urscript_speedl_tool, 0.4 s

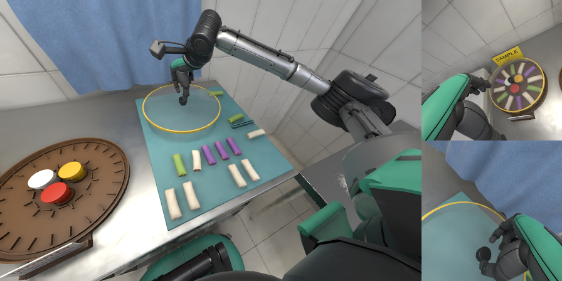R -71 284 430, 0 100 -1, -57 1 82, 21, tips 15 22 124, 15 72 125, 6 44 74, -10 40 66, -22 40 60. L -535 88 -80, 0 100 0, 71 0 -71, 96, tips 15 12 123, 21 -106 124, 4 -106 125, -13 -107 122, -28 -104 102. Base. Head -26 38. Camera 387, 8 77 63, 99 -11 0

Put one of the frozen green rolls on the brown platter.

speedl(in_tool([-0.256, 0.071, 0.018, 0.01, 0.02, 0.35]), a=5) # right
rq_move(204) # right
set_thumb([0.000, 0.001, 0.000]) # right
set_index([0.000, -0.001, 0.001]) # right
set_middle([0.001, 0.000, -0.003]) # right
set_ring([0.000, 0.003, 0.000]) # right
set_little([0.002, -0.003, 0.000]) # right
speedl(in_tool([0.000, 0.000, 0.000, 0.00, 0.00, 0.00]), a=5) # left
rq_move(0) # left
set_thumb([0.000, 0.000, 0.000]) # left
set_index([0.000, 0.000, 0.000]) # left
set_middle([0.000, 0.000, 0.000]) # left
set_ring([0.000, 0.000, 0.000]) # left
set_little([0.000, 0.000, 0.000]) # left
set_base([0.000, 0.000, 0.000])
set_head([0.00, 0.00])
